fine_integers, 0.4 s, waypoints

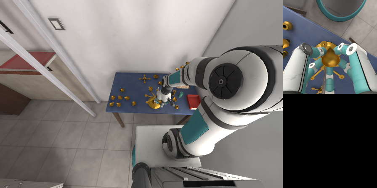R 376 20 171, -1 1 -100, 47 88 1, 33, tips 0 -25 146, 25 -9 146, 15 20 146, -14 19 146, -21 -6 146. Base. Camera 12 186 846, 55 -1 -83, -1 -100 0
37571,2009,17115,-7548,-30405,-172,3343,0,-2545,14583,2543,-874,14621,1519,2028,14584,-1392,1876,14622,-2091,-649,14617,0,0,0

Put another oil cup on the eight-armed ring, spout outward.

38014,71,16074,-7286,-30483,-26,1845,0,-1608,14158,1143,-174,13921,653,955,13964,-392,776,13922,-591,-449,13817,-7,-10,-4
